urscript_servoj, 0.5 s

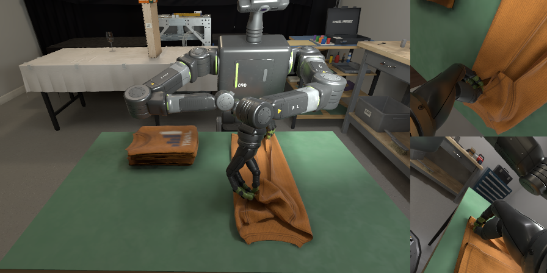R joints 82 42 -91 138 -121 33 -166, 283 44 29, 1 38 -93, 3 93 38, 0, tips 13 37 125, 18 50 125, 5 51 126, -13 47 122, -27 49 110. L joints 97 -4 -85 54 78 -80 -58, 614 -52 34, 44 45 -78, 21 79 57, 0, tips 17 -46 121, 22 -59 126, 4 -54 124, -12 -52 122, -27 -54 109. Torso joints 181. Base. Camera 1120 -164 510, -86 -3 -51, -3 100 -2
servoj([1.4284, 0.7353, -1.5933, 2.4063, -2.1064, 0.5714, -2.8990]) # right
rq_move(255) # right
set_thumb([0.013, 0.037, 0.125]) # right
set_index([0.018, 0.050, 0.125]) # right
set_middle([0.005, 0.051, 0.126]) # right
set_ring([-0.013, 0.047, 0.122]) # right
set_little([-0.027, 0.049, 0.110]) # right
servoj([1.6944, -0.0651, -1.4846, 0.9420, 1.3579, -1.3961, -1.0065]) # left
rq_move(255) # left
set_thumb([0.017, -0.046, 0.121]) # left
set_index([0.022, -0.059, 0.126]) # left
set_middle([0.004, -0.054, 0.124]) # left
set_ring([-0.012, -0.052, 0.122]) # left
set_little([-0.027, -0.054, 0.109]) # left
set_torso([0.181])
set_base([0.000, 0.000, 0.0000])

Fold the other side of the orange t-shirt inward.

servoj([1.4221, 0.7254, -1.5906, 2.4035, -2.1182, 0.5771, -2.8898]) # right
set_thumb([0.018, 0.065, 0.112]) # right
set_index([0.020, 0.034, 0.119]) # right
set_middle([0.005, 0.042, 0.122]) # right
servoj([1.6933, -0.0558, -1.4843, 0.9543, 1.3570, -1.3969, -1.0031]) # left
set_thumb([0.018, -0.060, 0.114]) # left
set_index([0.020, -0.044, 0.120]) # left
set_middle([0.004, -0.050, 0.122]) # left
set_base([0.000, 0.000, 0.0001])
